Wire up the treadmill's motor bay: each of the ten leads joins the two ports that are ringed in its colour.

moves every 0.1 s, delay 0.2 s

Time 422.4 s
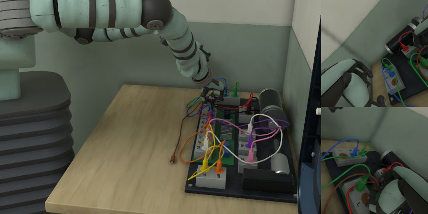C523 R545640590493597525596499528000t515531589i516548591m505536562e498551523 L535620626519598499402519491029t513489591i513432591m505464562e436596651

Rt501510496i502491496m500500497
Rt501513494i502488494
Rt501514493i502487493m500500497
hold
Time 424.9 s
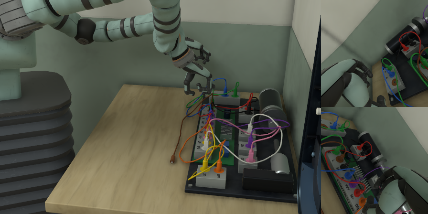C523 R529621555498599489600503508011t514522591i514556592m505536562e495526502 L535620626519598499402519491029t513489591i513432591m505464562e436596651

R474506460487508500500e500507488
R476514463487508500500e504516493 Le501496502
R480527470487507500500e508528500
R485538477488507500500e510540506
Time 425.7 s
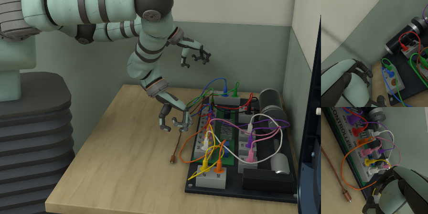C523 R512640527493590457599501486011t514522591i514556592m505536562e498546502 L535620626519598499402519491029t513489591i513432591m505464562e436596651

hold
hold
hold
hold
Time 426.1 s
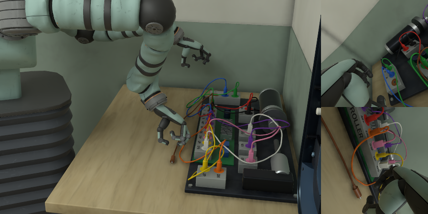C523 R512645526493588453599500484011t514522591i514556592m505536562e498548504 L535620626519598499402519491029t513489591i513432591m505464562e436595651

R501499501
hold
hold
R499498500
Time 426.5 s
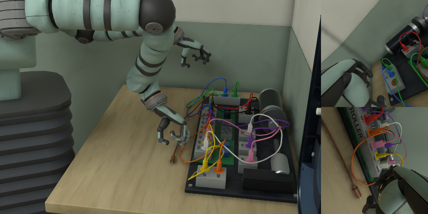C523 R512645527493588454599500484011t514522591i514556592m505536562e499548504 L535620626519598499402519491029t513489591i513432591m505464562e436595651

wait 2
R499506500492500502500t500501500i500499500
R499514501485500503500
R499516502482500503500
R499515501483500503500
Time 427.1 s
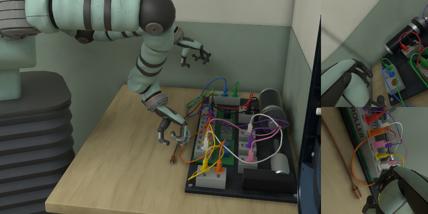C523 R512647526491584447599500484011t514523591i514556592m505536562e499552510 L535620626519598499402519491029t513489591i513432591m505464562e436595651

R499513501490500501500
R498511500
R498508499500500500500
R499506499
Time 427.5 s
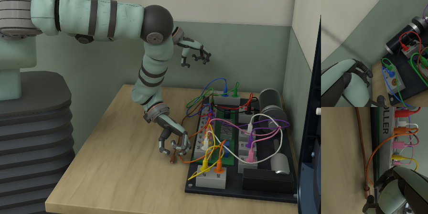C523 R512653526489572431599500483010t515523591i514556592m505536562e498560519 L535620627519598499402519491029t513489591i513432591m505464562e436595651

hold
hold
R499498500t500502500i500497500
R499497500t501504500i501495500
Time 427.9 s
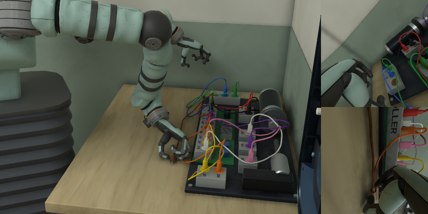C523 R512656526488572432599500483010t514523590i514555592m505536562e497561519 L535620626519598499402519491029t513489591i513432591m505464562e436595651

hold
Ri501495500
Rt500502500i500495500
Rt500502500i500495500
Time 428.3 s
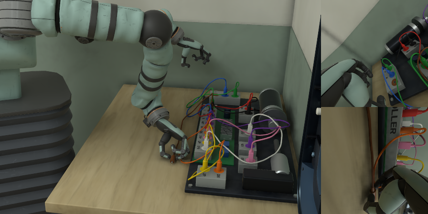C523 R512655526488572432599500483004t515527591i515551592m505536562e497561519 L535620626519598499402519491029t513489591i513432591m505464562e436595651

Rt500501499i500497498
Rt501509495i502490494m500500498
Rt502516490i504484489m500500497
Rt502518489i504482488
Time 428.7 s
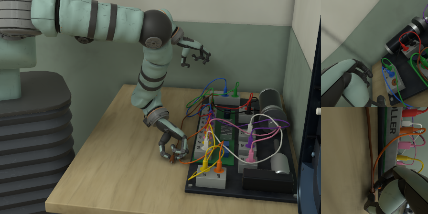C523 R512655526488572432599500483002t515527590i515548591m505536562e497561519 L535620626519598499402519491029t513489591i513432591m505464562e436595651

Rm500500497
Rt502519489
R499498499m500500497
R498498499i504481487
hold
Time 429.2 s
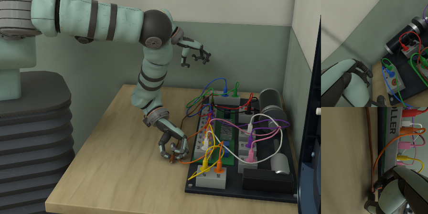C523 R512655526488572432599500483002t515528591i515548592m505536558e497561519 L535620626519598499402519491029t513489591i513432591m505464562e436595651

Rt502520488m500500498
hold
hold
R499480503503500499500i504481486m500501498
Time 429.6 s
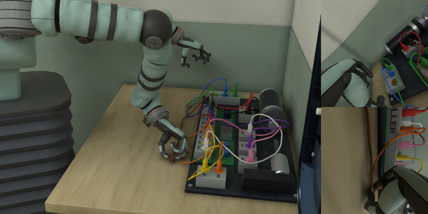C523 R512655526488572432599500483002t515528591i516548592m505536555e497561519 L535620626519598499402519491029t513489591i513432591m505464562e436595651

R499461507507499499500
R499457511511499499500
R499461515515500498500
R499465517517500498500
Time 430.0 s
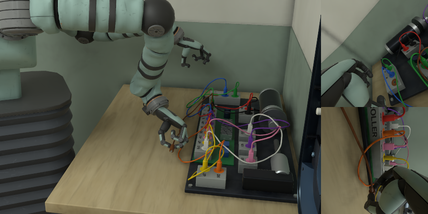C523 R512643529490579439599501485002t515528591i516548592m505537553e499548514 L535620626519598499402519491029t513489591i513432591m505464562e436595651

R500467519517500498500
R500468521517500498500
R499471522517500498500
R499474520517499497500
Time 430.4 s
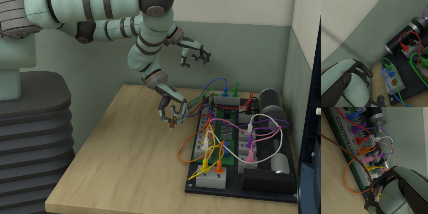C523 R512629538493592462599501485002t515528591i516548592m505537553e497536505 L535620626519598499402519491029t513489591i513432591m505464562e436595651

R499476518517499497500
R499478515517500498500
R500481512516500498500
R499489506510500499500
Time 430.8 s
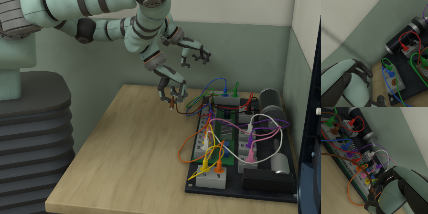C523 R512619547497599487599502486002t515528591i516548592m505537553e495531496 L535620626519598499402519491029t513489591i513432591m505464562e436595651

hold
hold
R499498501
R499498501
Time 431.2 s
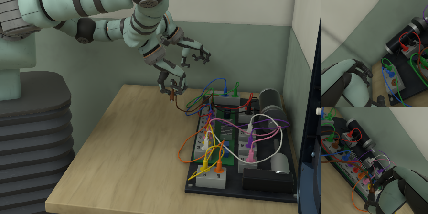C523 R512617549497600496599502487002t515528591i516548592m505537553e494531493 L535620626519598499402519491029t513489591i513432591m505464562e436595651

hold
hold
Le499510488
L499498500e498519476
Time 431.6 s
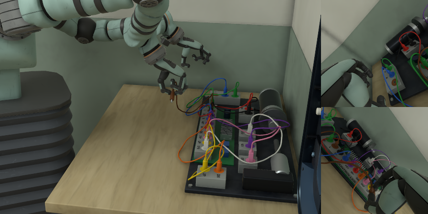C523 R512617549497600495599502487002t515528591i516548592m505537553e494530493 L535620626519598499402519491029t513489591i513432591m505464562e436595651

Le498519470
Le498515468
L499499500500500499500e499512468
L498499500e500507478
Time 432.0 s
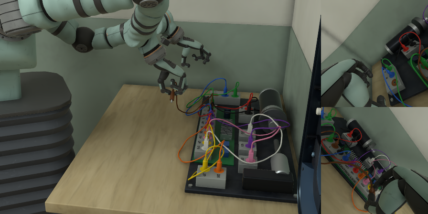C523 R512616549497600495599502487002t515528591i516548592m505537553e494531493 L536620626519598498402519491029t513489591i513432591m505464562e435603640

hold
hold
hold
B502504500
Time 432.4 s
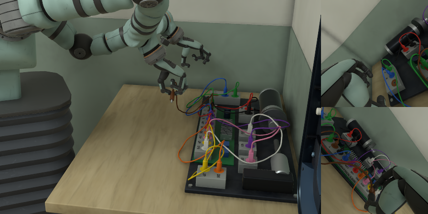C523 R512617549497600495599502487002t515528591i516548592m505537553e494531493 L535620626519598498402519491029t513489591i513432591m505464562e435605634

B507515501
L499499502500500500500 B512527502
B514531502
R499498508 B511524502
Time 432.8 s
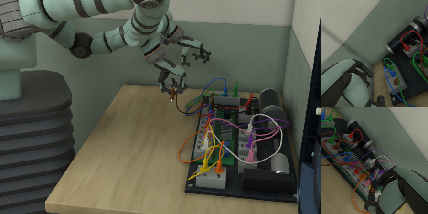C523 R513617554497600496599502487002t515528591i516548592m505537553e495531500 L536620631519598499402519491029t513489591i513432591m505464562e435605641

B505511501
hold
hold
hold
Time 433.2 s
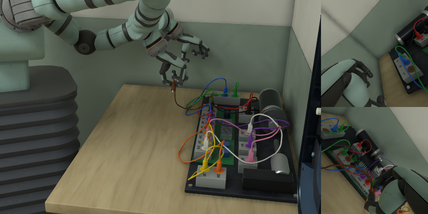C523 R513616566497600494599502487002t515528591i516548592m505537553e496530506 L536621643519598498402519491029t513489591i513432591m505464562e435605648

hold
hold
hold
hold
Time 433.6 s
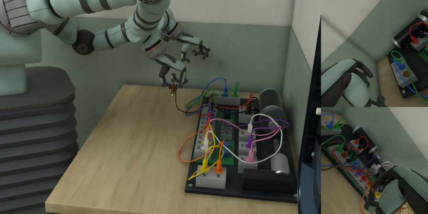C523 R513617563497600496599502487002t515528591i516548592m505537553e496531507 L536620640519598499402519491029t513489591i513432591m505464562e435605648

R498498496501500499500
hold
R499499498500500500500
hold
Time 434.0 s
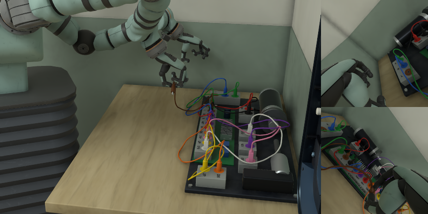C523 R513616563498600496599501487002t515528591i516548592m505537553e496531506 L536620640519598499402519491029t513489591i513432591m505464562e435605648

hold
R499498502
hold
hold
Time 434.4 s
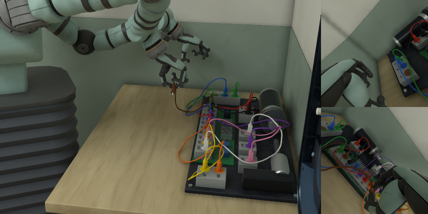C523 R514617564498600495599502487002t515528591i516548592m505537553e496531507 L536620641519598499402519491029t513489591i513432591m505464562e435605648

R500496502504501499500 L499497500502501500500
R503494507511504497500 L499496501504502500500e502496507
R509495515515505495500 L499497502506503500500e502495511
R515497524516505495500 L499499504506504500500
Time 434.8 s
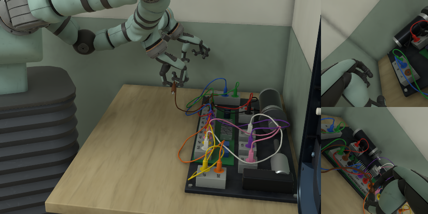C523 R514616565500600503599501485002t515528591i516548592m505537553e495531505 L536620641519598502402519493029t513489591i513432591m505464562e436604649

R520497531516505495500 L499502506506504500500e501495511
R523498537515505495500 L499504507506504500500e500495513
R524498540515505495500 L499506508506504501500e500495513
R525497541514505495500 L499507508506503501500e500495512
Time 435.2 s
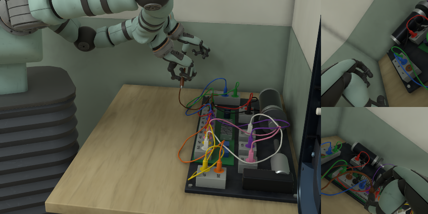C523 R523615579508596526597499477002t515528591i516548592m505537553e497536508 L536621643519598510402519500029t513489591i513432591m505464562e435603654

R525496541514504495500 L498509508506503500500
R525496541514504495500e505525524 L498511509506504500500
R525497541514504495500e503537519 L499514508506504500500
R525498541514504495500e501546520 L499515508506503500500
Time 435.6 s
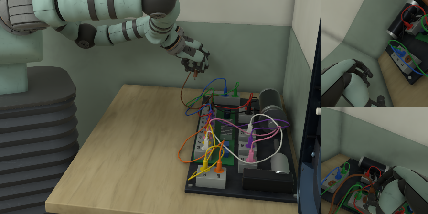C523 R535614597516588544595498470002t515528591i516548592m505537553e500544518 L536626647519596518402518508029t513489591i513432591m505464562e435602658

R525502539514505494500e497550521 L499513507506504500500
R523509538515505494500e492555525 L499513506506504500500
R521519534515505495500e486557526 L499510505506503500500
R516532526513505495500e481557526 L498509504506503500500
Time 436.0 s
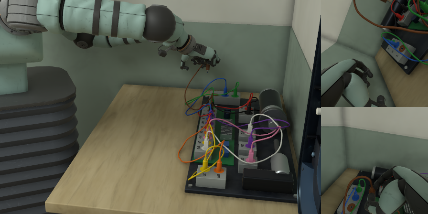C523 R547615615525576560593499463002t515528591i516548592m505537553e499565528 L537633650520594526403517515029t513489591i513432591m505464562e434602660

R511542518509503496500e477553525 L498512502505503501500
R507546511e475545525 L499515501504503500500
R502535505e480529519 L499512500503502500500
R499516502
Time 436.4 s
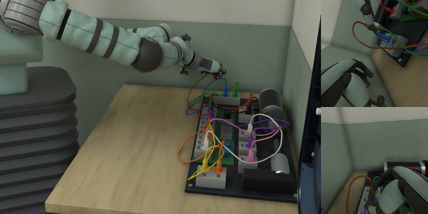C523 R553632625530567568591500459002t515528591i516548592m505537553e490586538 L536639652521592532403515520029t513489591i513432591m505464562e433603660

R498503500
L499498499
hold
hold
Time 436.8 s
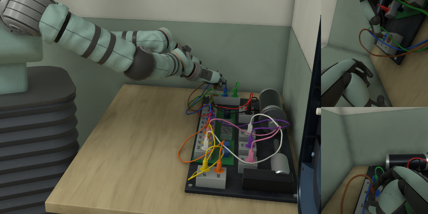C523 R553636625531567568591500459002t515528591i516548592m505537553e487590540 L536640652521592533403515521029t513489591i513432591m505464562e433603659

R499500500
R499503500498501500500
R499505499e494506507
R499504499e494508505
R499504499e496505504
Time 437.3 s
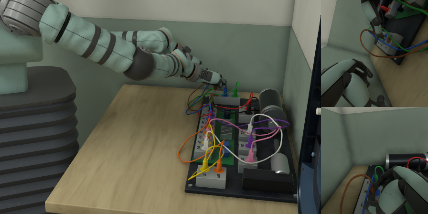C523 R553638625531568566591499458002t515528591i516548592m505537553e486591542 L536640652521592533403515521029t513489591i513432591m505464562e433603659

R499502500500500499500
R499501499
R499501499
hold
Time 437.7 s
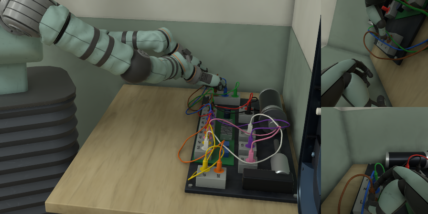C523 R553640625532568566591498458002t515528591i516548592m505537553e485592542 L536640652521592533403515521029t513489591i513432591m505464562e433603659

hold
R499499499
hold
hold
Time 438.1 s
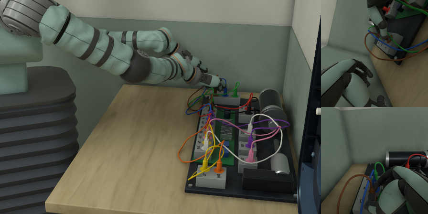C523 R553641625532568566591498458002t515528591i516548592m505537553e485593543 L536640652521592533403515521029t513489591i513432591m505464562e433603659

hold
R499501499502500500500t503523485i505478483
R499503499504500499500t505528478i507474476e495507500
R499503499503500499500t505529477i507473475e494508501
R499503499t505529476i507473474e495506503
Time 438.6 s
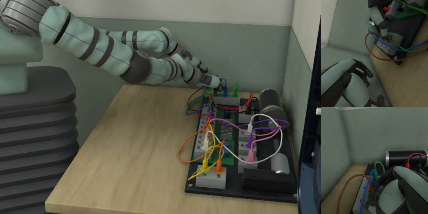C523 R553641625532566568591499458002t515528591i515548593m505537553e484594542 L536640652521592533403515521029t513489591i513432591m505464562e433603659

R499502500501500500500e495504504
R498502501t503529476e495504504
R498502501
hold
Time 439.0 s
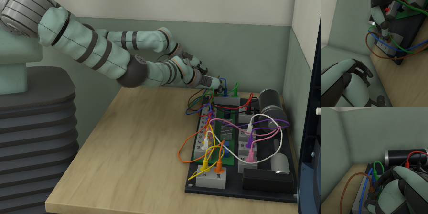C523 R553641625533565569591499458002t517529591i515548593m505537553e482596542 L536640652521592533403515521029t513489591i513432591m505464562e433603659

hold
R499500500t501517489i503483489
R499498499t501500500i500499500
R499498500501501500500t500499500i500501500
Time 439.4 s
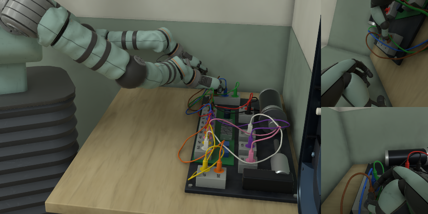C523 R553641625533565569591499458002t517528592i516548593m505537553e482596542 L536640652521592533403515521029t513489591i513432591m505464562e433603659

R499497500500501500500t500498500i500502500
R499496500494500502500t500498500i500503500
R499494501489500505500t500497500i500503500
R499493501487500507500t499496499i499505499m500499503
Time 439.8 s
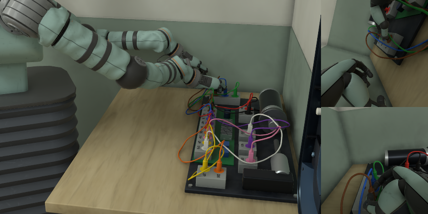C523 R554641625532567566590499457005t517526592i516550593m505537553e482596543 L536640652521592533403515521029t513489591i513432591m505464562e433603659

R499494501486500507500t498498499i499503499m500500505
R499494502486499507500t498500499m500500505
R499493501486500507500m500500505
R499493501486500507500t500501500m500500504
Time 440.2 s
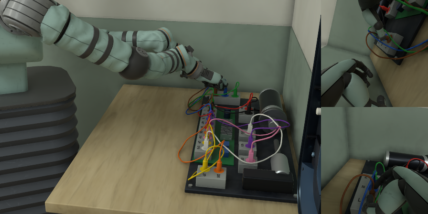C523 R553640625524582551591500458009t515524591i515554592m505537557e484590549 L536640652521592533403515521029t513489591i513432591m505464562e433603659

R499494501487500506500t500501500m500500502
R498496500492500503500m500500502
R498497499
hold
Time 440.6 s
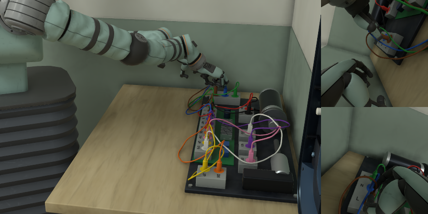C523 R553639625517592536591500458008t515525591i515554592m505537561e482584559 L536640652521592533403515521029t513489591i513432591m505464562e433603659

Rm500500501
hold
hold
hold
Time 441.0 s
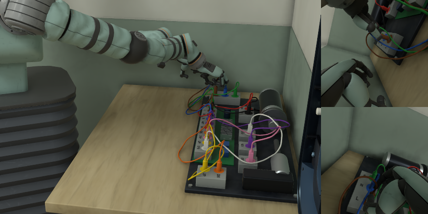C523 R553639625517592536591500458008t515525591i515554592m505536562e482584559 L536640652521592533403515521029t513489591i513432591m505464562e433603659

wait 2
R498498499500500501500t500504500i501495500
hold
Ri501495500
Rt500502500
hold
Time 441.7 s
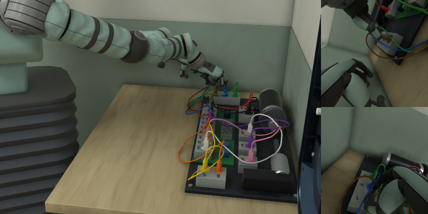C523 R553639626516592536591500458002t515528591i516550592m505537562e482584559 L536640652521592533403515521029t513489591i513432591m505464562e433603659

Rt500500499i500497499
Rt500506496i501491495m500500498
Rt501512493i502487492m500500497
Rt500501501i500502501m500500501
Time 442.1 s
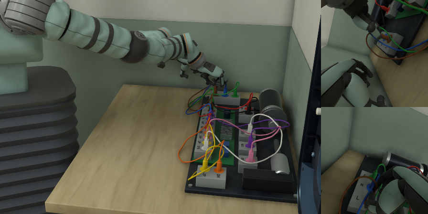C523 R553639625516592536591500458000t515530590i516546591m505537562e482584559 L536640652521592533403515521029t513489591i513432591m505464562e433603659

Rm500500502
Ri499506503
Ri499503501
hold
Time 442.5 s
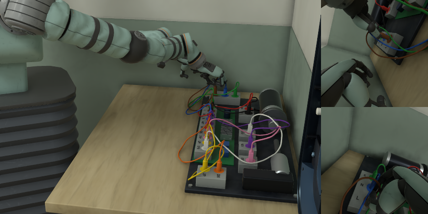C523 R553639626516592536591500458000t515532590i516547592m505537562e482584559 L536640652521592533403515521029t513489591i513432591m505464562e433603659

R498499499
hold
R498500499
R498501499
R498502499
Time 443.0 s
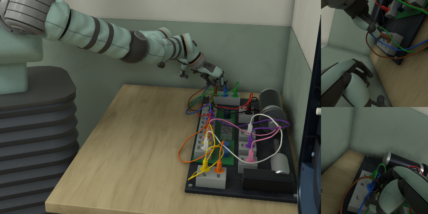C523 R553639626516592536591500458000t515531591i515548592m505537563e482584559 L536640652521592533403515521029t513489591i513432591m505464562e433603659

R498503499
R498503499
R498504499
R498504499t499500500i500499500
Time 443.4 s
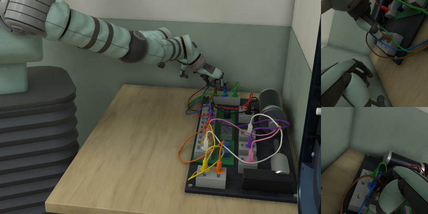C523 R553641626516592536591500458000t515531591i515549592m505537563e481584561 L536640652521592533403515521029t513489591i513432591m505464562e433603659

R498502498
R498500498
Rt499501499
hold
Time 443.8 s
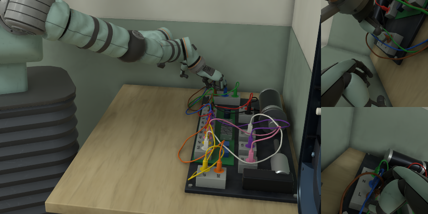C523 R553642626516592536591500458000t515530591i515549592m505537562e481584561 L536640652521592533403515521029t513489591i513432591m505464562e433603659

Ri500498499
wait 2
R498498498t499495499i500504499
R498497498i499505499
Rt498494499i499505499
Rt500498500
Ri500501501
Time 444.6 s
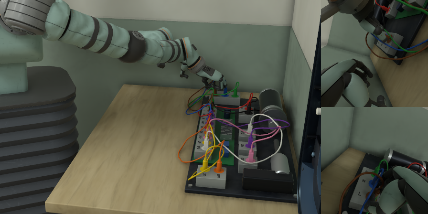C523 R553642626516592536591500458006t514526590i515552591m505537563e481584561 L536640652521592533403515521029t513489591i513432591m505464562e433603659

R498497499t501501501i500500501
R499494498
R499491497
R499490497
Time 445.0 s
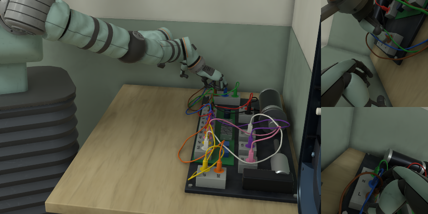C523 R553641626516592536591500458008t514525590i515554592m505537563e481584560 L536640652521592533403515521029t513489591i513432591m505464562e433603659

R499491497
R499494498
hold
hold
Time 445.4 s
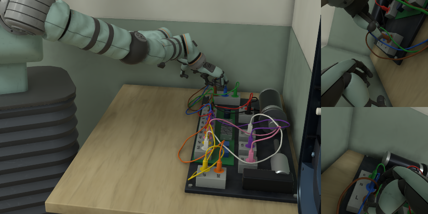C523 R553639625516592536591500458007t514525590i515554592m505537563e482584558 L536640652521592533403515521029t513489591i513432591m505464562e433603659

hold
R498498498500499500500t500504500i500495500
R498498497499499500500
Ri501495500
hold
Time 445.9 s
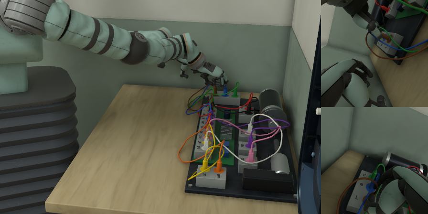C523 R553639625516592535591500458003t514528591i515551592m505537563e483584558 L536640652521592533403515521029t513489591i513432591m505464562e433603659

Rt500502500
Rt501503498i501494497m500500499
Rt501510494i502488493m500500497
Rt502514492i503485491
